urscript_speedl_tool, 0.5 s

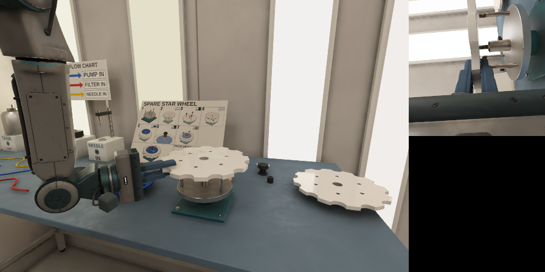R -87 183 461, 89 0 45, 0 100 0, 10. Base. Camera 1172, -1 23 97, 100 2 0

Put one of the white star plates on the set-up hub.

speedl(in_tool([-0.001, 0.022, 0.000, 0.00, 0.00, 0.00]), a=5)
rq_move(255)
set_base([0.000, 0.000, 0.000])
